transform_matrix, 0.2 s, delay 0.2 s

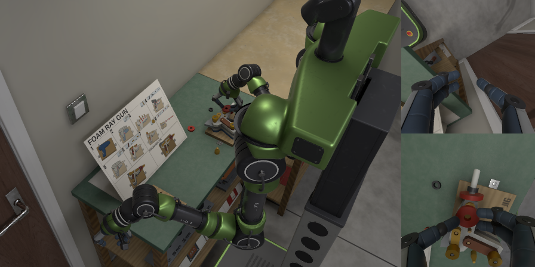R 443 -335 80, 3 0 -100, -94 -33 -3, 26, tips 0 -22 129, 12 21 131, -12 21 130. L 420 459 136, 23 11 -97, 55 80 22, 30, tips 0 24 146, 12 -24 146, -12 -23 146. Base. Camera -106 829 1281, 34 -59 -73, -85 -53 3
right matrix: 0.331 -0.943 0.031 0.443 -0.943 -0.332 -0.002 -0.335 0.012 -0.029 -1.000 0.080; gripper: 0.026; thumb: 0.000 -0.022 0.129; index: 0.012 0.021 0.131; middle: -0.012 0.021 0.130
left matrix: -0.803 0.550 0.231 0.420 0.583 0.805 0.111 0.459 -0.125 0.224 -0.967 0.136; gripper: 0.030; thumb: 0.000 0.024 0.146; index: 0.012 -0.024 0.146; middle: -0.012 -0.023 0.146
base: 0.000 0.000 0.000

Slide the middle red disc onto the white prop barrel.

right matrix: 0.332 -0.943 0.031 0.443 -0.943 -0.332 -0.002 -0.336 0.012 -0.029 -1.000 0.079; gripper: 0.031; thumb: 0.000 -0.025 0.129; index: 0.012 0.024 0.131; middle: -0.012 0.024 0.131
left matrix: -0.803 0.550 0.231 0.420 0.583 0.805 0.110 0.459 -0.125 0.223 -0.967 0.136; index: 0.012 -0.024 0.147
